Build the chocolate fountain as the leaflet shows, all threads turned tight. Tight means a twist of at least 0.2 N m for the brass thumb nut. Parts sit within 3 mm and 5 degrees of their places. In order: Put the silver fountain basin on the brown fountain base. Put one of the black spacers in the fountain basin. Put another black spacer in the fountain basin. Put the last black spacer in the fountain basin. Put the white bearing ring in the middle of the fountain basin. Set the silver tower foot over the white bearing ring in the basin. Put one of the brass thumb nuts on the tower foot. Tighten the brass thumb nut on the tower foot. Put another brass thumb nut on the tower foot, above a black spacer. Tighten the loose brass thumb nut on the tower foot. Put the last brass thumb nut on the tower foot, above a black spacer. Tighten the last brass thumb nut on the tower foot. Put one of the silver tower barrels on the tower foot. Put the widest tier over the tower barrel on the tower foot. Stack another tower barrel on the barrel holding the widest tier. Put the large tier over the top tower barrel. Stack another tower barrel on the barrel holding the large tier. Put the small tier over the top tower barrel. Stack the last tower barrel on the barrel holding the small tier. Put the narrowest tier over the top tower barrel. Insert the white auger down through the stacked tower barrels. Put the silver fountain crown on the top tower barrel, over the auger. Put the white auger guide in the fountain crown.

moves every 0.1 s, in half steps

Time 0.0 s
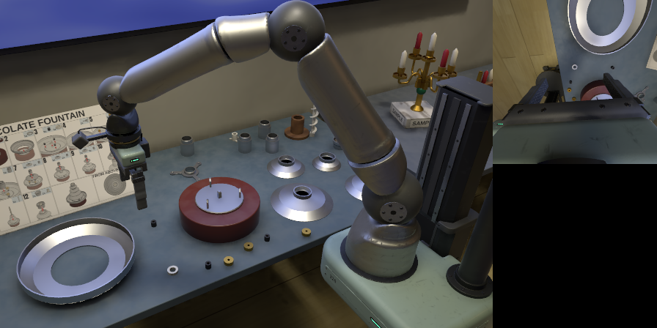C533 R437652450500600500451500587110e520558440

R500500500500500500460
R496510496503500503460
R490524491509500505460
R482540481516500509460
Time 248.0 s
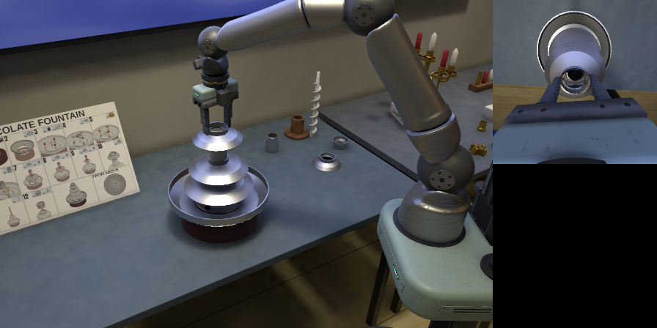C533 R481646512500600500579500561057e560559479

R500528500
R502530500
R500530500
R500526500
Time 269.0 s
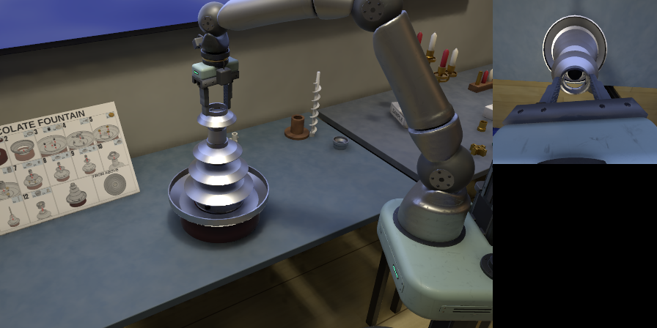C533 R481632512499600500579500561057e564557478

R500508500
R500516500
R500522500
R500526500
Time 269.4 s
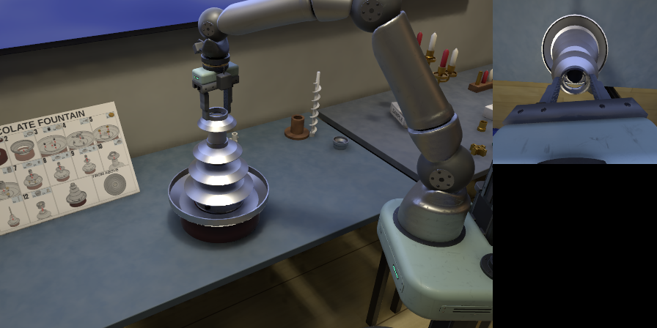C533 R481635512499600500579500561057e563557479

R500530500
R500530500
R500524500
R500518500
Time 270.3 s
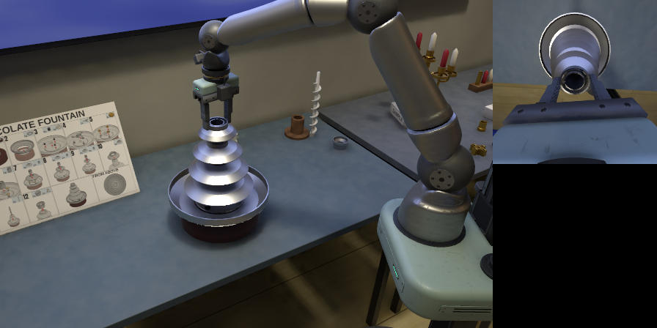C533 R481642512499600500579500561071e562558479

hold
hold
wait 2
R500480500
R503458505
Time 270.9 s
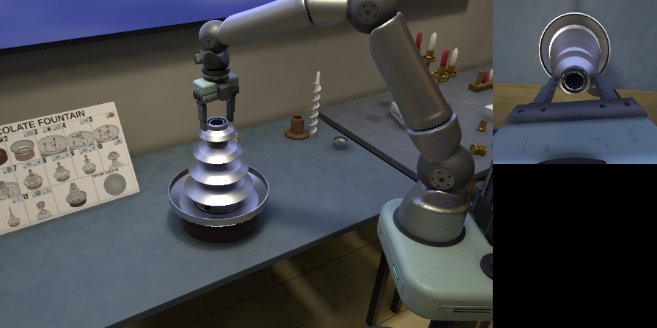C533 R481641512499600500579500561074e562558479

R517452526502502500500
R535458552
R549474573504504503500
R557494585505504505500
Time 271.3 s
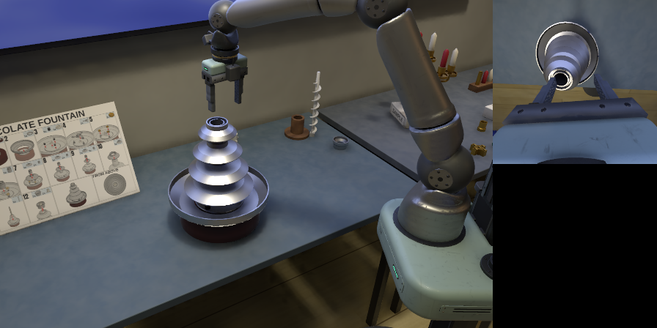C533 R488632522498600502580500560074e567555480

R560506589505504503500
R560510587505504503500
R558510587507504504500
R560510587507504504500
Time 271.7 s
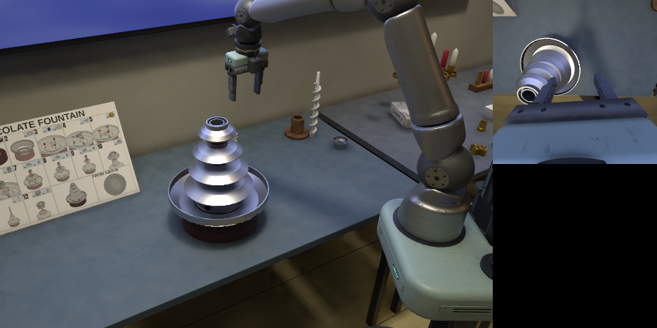C533 R501634542495600507582500557074e573554484

R560512589505504503500
R560512589505504503500
R558512587505504503500
R558512587505504503500
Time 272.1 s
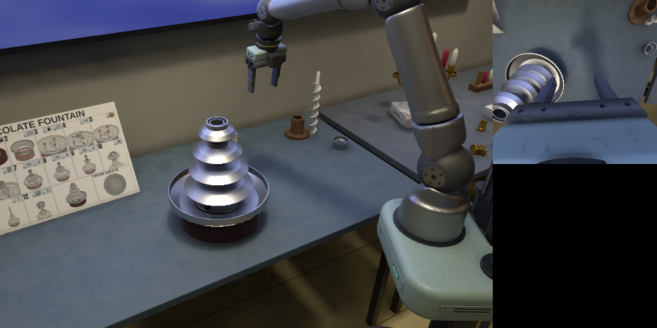C533 R514636562493599511584500555074e577555490

R558512589507504504500
R558510587507504504500
R560512587505506505500
R560514589505506503500e520518545
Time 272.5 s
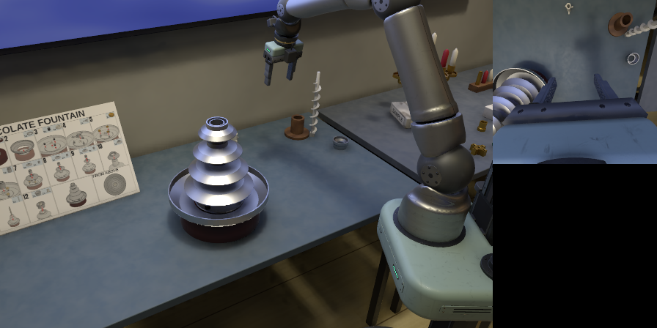C533 R527639581490598515585500552074e579558498

R560512587507504504500
R558510587507504504500
R558512587505504503500
R560512589505504503500
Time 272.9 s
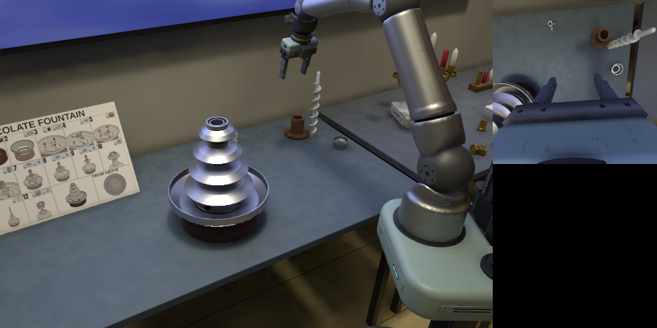C533 R540642601489597520587500549074e583563509

R562512588507504504500
R560512587507504504500
R558512587507504504500
R560512589507504504500
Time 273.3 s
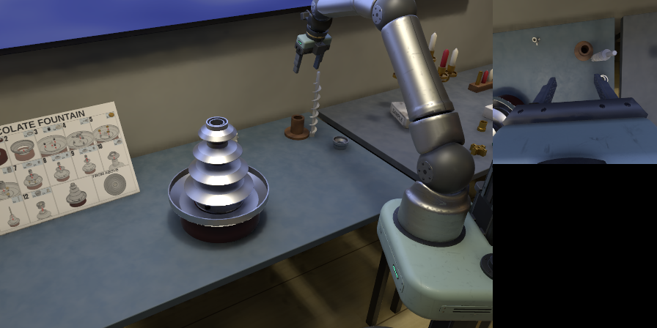C533 R554644621487596525588500547074e587571521

R559512585507504504500
R553514580505504503500
R541512561506504501500
R528510544
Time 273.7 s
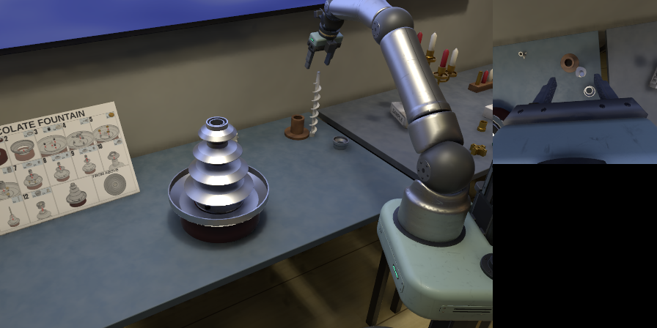C533 R565647638486595529590500544074e592583532

R514504521504502501500
hold
hold
hold
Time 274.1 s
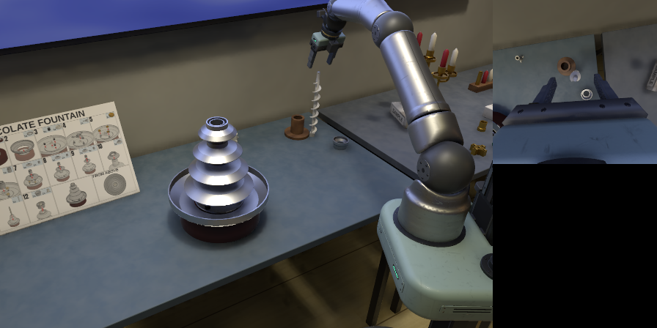C533 R567648640486594531590499543074e593586533

hold
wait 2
R500514500500500502460
R500530500498500502460
R500540502498498500474
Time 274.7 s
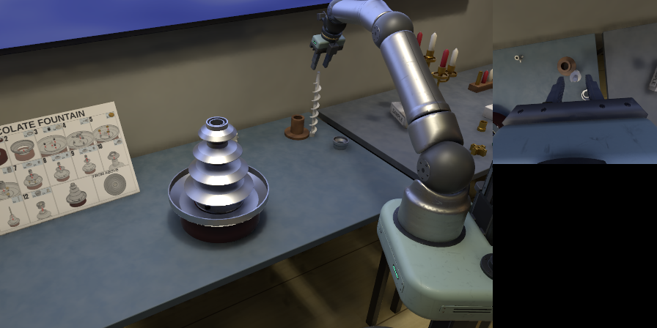C533 R567651640485594530590500543033e593586534

R498540502
R500534500
R500528498
R500514500
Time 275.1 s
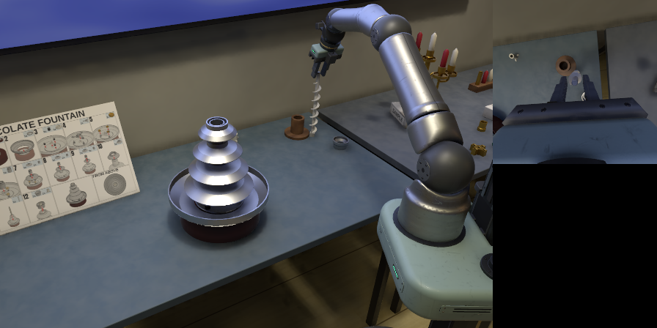C533 R567659640485594530590500544030e593588535

hold
hold
R500500498500500500470
hold
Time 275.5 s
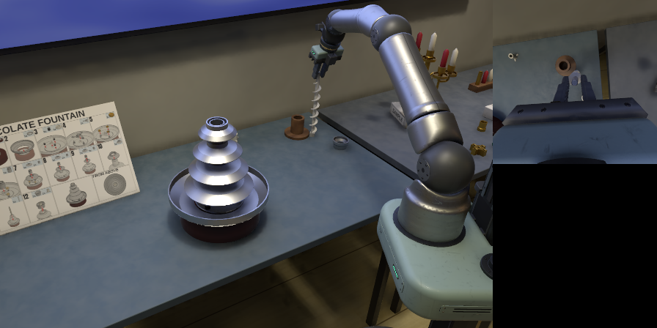C533 R567659640485594530590500544011e593588535

R500500500
hold
hold
hold
R500480500
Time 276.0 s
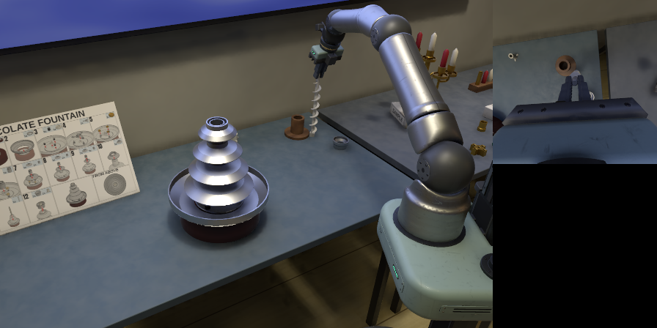C533 R567659640485594530590500544011e593588535

R500456500
R500432500
R498418500
R494408491
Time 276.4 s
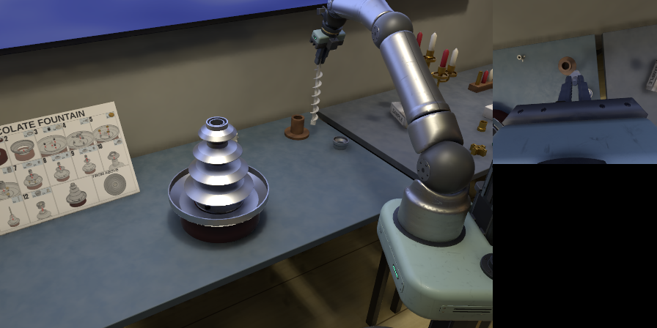C533 R567643640485594530590500544011e593586534

R484408476502496500500
R467426453500490500500
R452446431500488500500
R446456422500486500500
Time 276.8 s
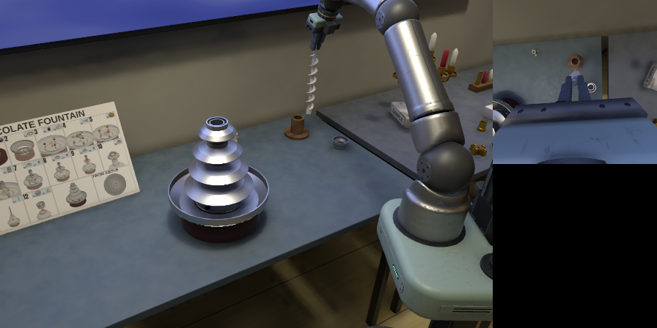C533 R560629630483594530587500549011e591575525

R447456420500484500500
R446456422498484500500
R446456422498486500500
R446456422500486500500
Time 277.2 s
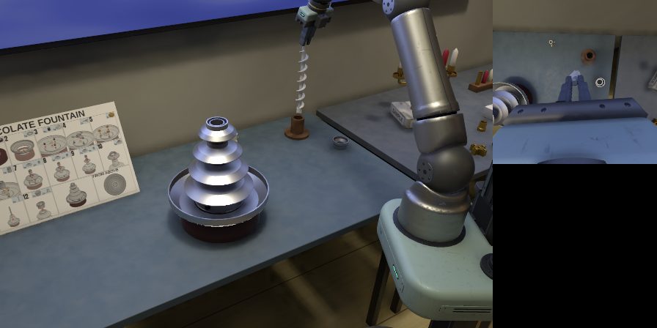C533 R547618611480594527580500560011e590563511

R447456420500484500500
R446456422498484500500
R446456422498486500500
R446456422500486502500
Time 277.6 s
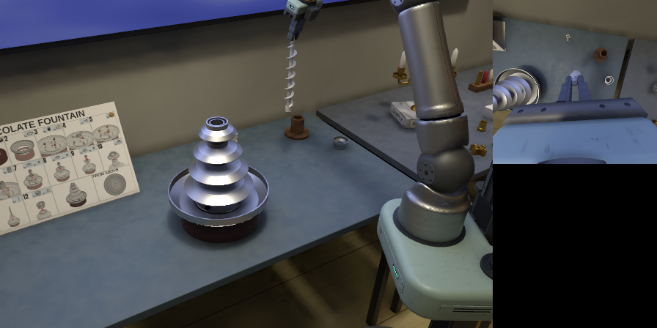C533 R535608593477594524572500569011e589555499

R446456422500486502500
R446456422500484500500
R446458422500484500500
R449456420500486500500
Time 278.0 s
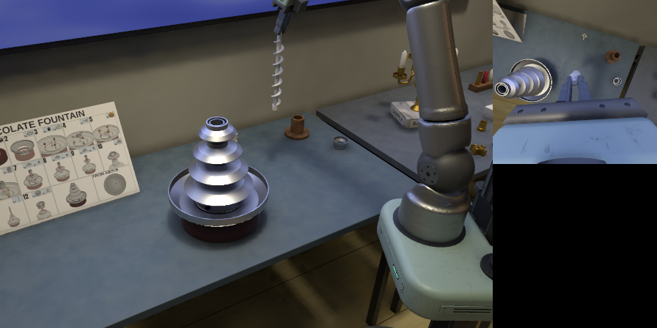C533 R523599575473594522564500577011e589550489

R446456422500486500500
R444456422500484500500
R446456422498484500500
R446456422498486500500
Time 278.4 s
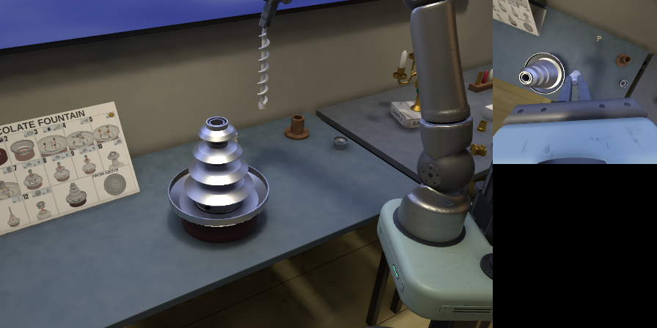C533 R511589558472594518555500584011e588548482

R446456422500486500500
R446456422500484500500
R447456420500484500500
R447458420500486502500
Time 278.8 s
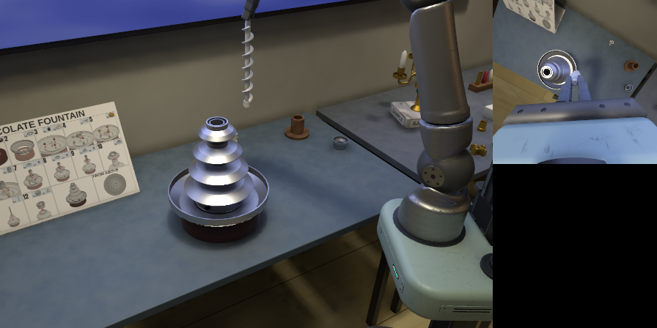C533 R499579540470594515544500590011e586548478

R447458420500486502500e484504497
R446460422500484500500
R446466422500484500500
R445480420500484500500
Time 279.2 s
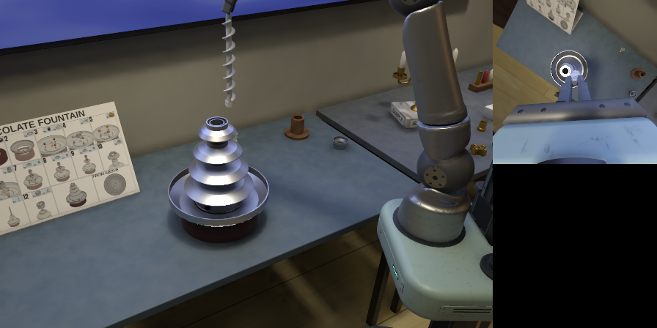C533 R487571522468594512534500594011e581549477

R450494425500486500500
R463514448500490500500
R481526472500494502500
R494520489
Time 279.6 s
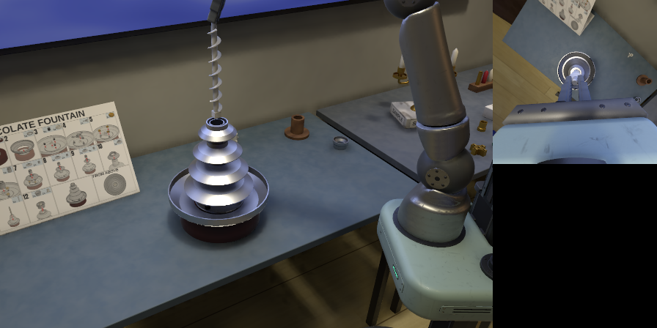C533 R480574512467594509527500596011e578549475

hold
R500500500
hold
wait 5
R502506500500498500500
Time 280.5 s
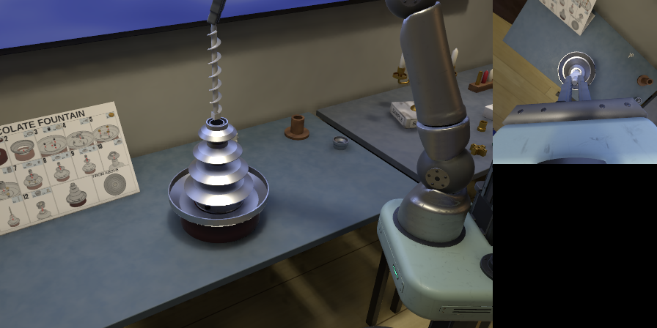C533 R480575512467594509527500596011e579549475

R504512501500496500500
R504518501
R502522500
R500524500
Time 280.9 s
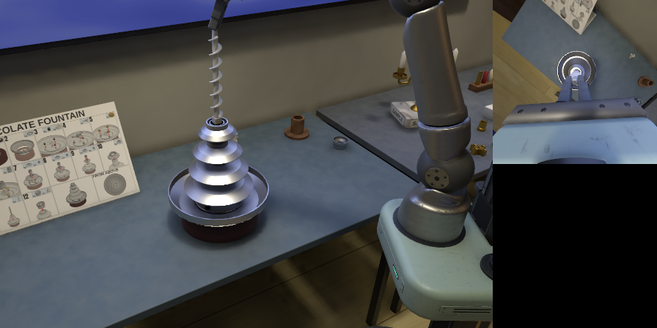C533 R481579512467594509526500597011e580548474

R500526500
R500522500
R500514500
R500508500
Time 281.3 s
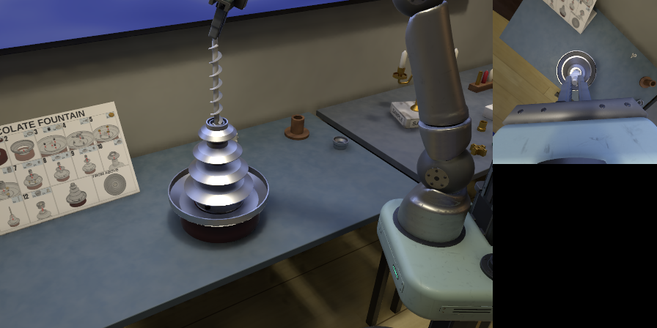C533 R480583512467594509526500597011e582548473

hold
hold
hold
R500508498
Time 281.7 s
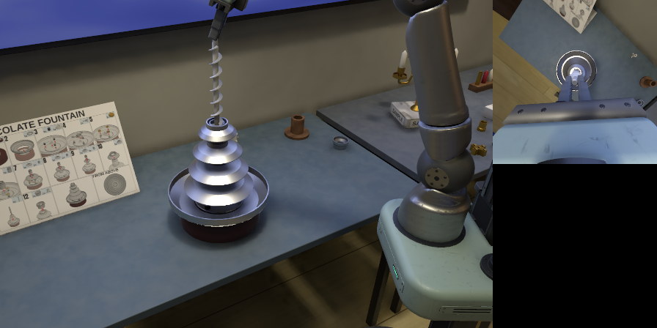C533 R480584512467594509526500597011e582548473

R500520498
R500534500
R500550500
R500560500
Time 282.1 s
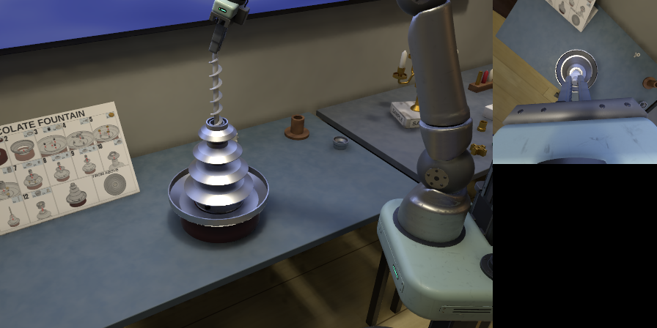C533 R480593512467594509526500597011e583547473

R502566500
R502568500
R500568500
R500568498
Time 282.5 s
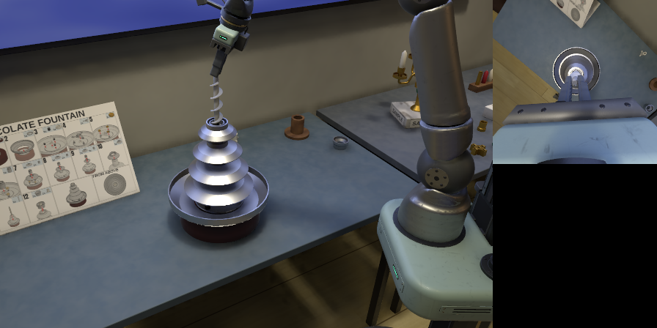C533 R480608512467594509526500597011e583547472

R500568498
R500568500
R500568500
R502566498
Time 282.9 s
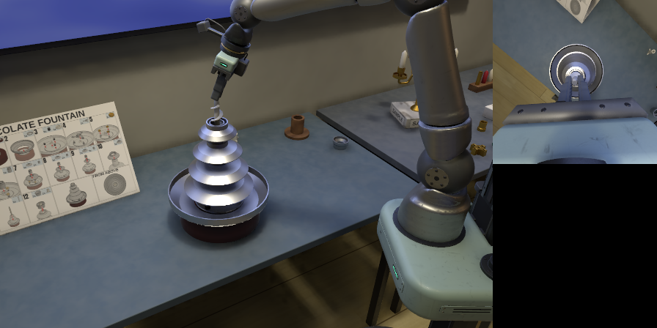C533 R480624512467594509526500597011e582548474

R502562498
R500550500
R500536500
R502524500
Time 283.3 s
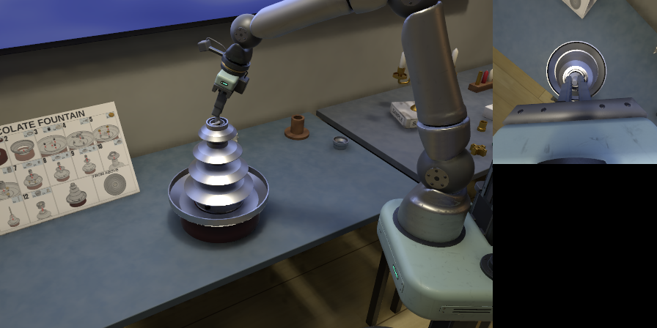C533 R481634512467594509526500597011e580549475

R500518500
R500518500
R500516500
R500508500
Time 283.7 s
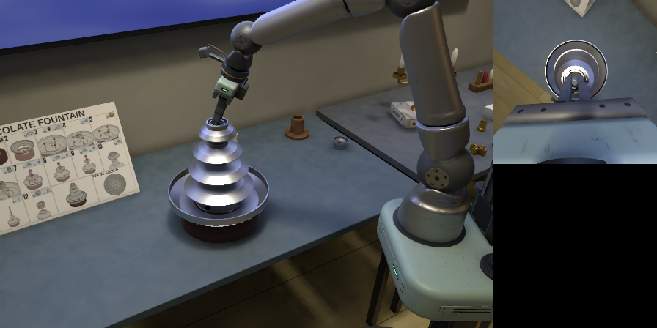C533 R481637512467594509526500597011e579549476

hold
hold
R500502500498500500517
hold
R500502500500500500500
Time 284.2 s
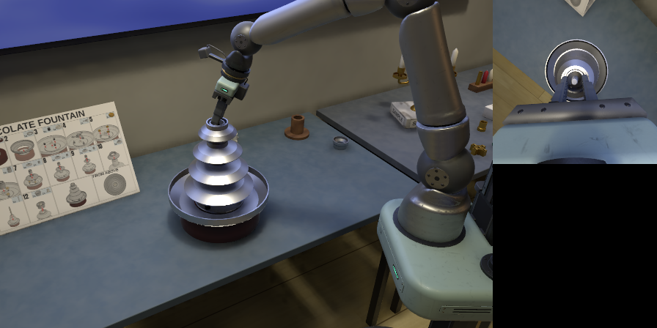C533 R481638512467594508526501597028e578550476

hold
hold
hold
R502480500500500500540
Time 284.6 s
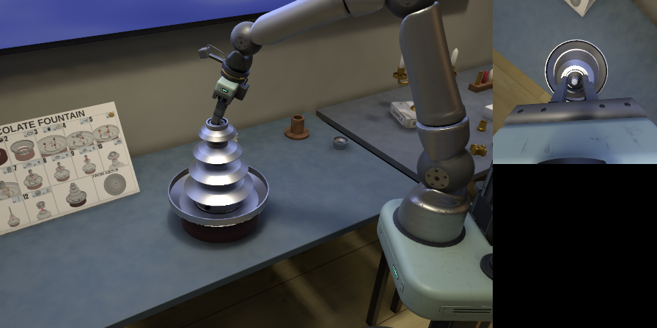C533 R481637512467594508526500597028e578550476

R507458505500500500540
R522444521498504498540
R539446538499506496514
R555476554499508496500
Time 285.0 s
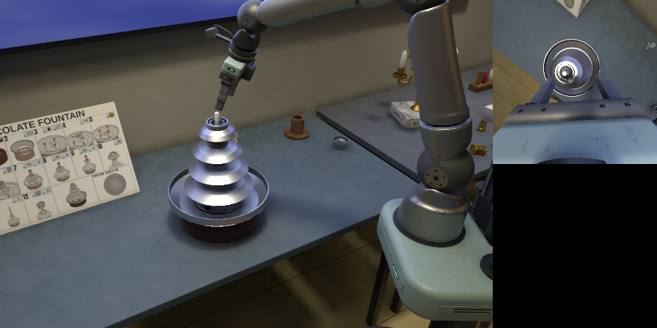C533 R487626518469595509529500596082e583548474

R565512564497510493500
R568538569497512493500
R566548566499512494500e512502523
R567552562499512494500
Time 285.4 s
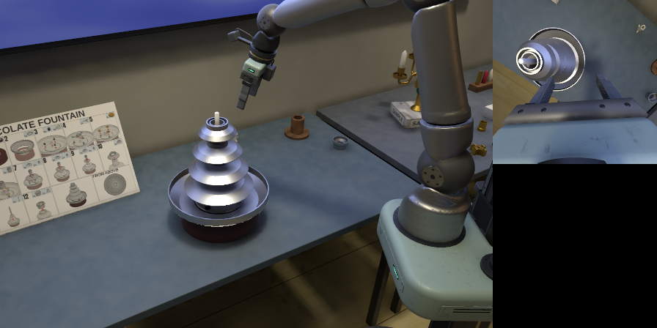C533 R502635533474596510537500593082e587547477

R567552564497510493500
R567552562497510493500
R565552562497512495500
R565552562499512496500
